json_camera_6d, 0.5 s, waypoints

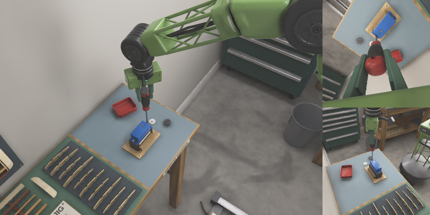R -56 -32 1041, 1 62 78, -94 28 -20, 31. Base. Camera 1886, -1 -62 -79
{"arm": {"position": [-0.056, -0.032, 1.041], "rotation": [0.344, 0.734, -0.585, -0.939, 0.276, -0.205], "gripper": 0.031}, "base": [0.000, 0.000, 0.000]}

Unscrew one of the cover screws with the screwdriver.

{"arm": {"position": [-0.057, -0.030, 1.043], "rotation": [0.805, 0.466, -0.367, -0.594, 0.637, -0.491], "gripper": 0.000}, "base": [0.000, 0.000, 0.000]}
